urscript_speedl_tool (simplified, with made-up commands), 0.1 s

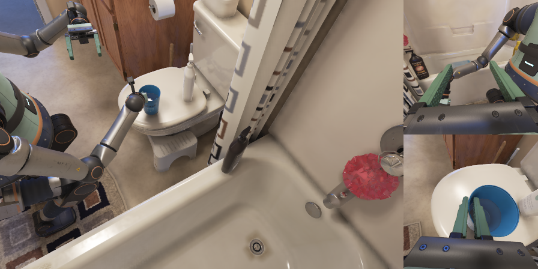R -184 894 781, -7 63 77, 98 -12 18, 10. L -338 620 706, 34 7 -94, -94 -2 -34, 80. Camera 998, 10 84 54, 99 -12 0

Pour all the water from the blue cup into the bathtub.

right: speedl(in_tool([0.060, 0.005, -0.054, 0.00, 0.00, 0.00]), a=5)
right: rq_move(255)
left: speedl(in_tool([0.000, 0.000, 0.000, 0.00, 0.00, 0.00]), a=5)
left: rq_move(0)
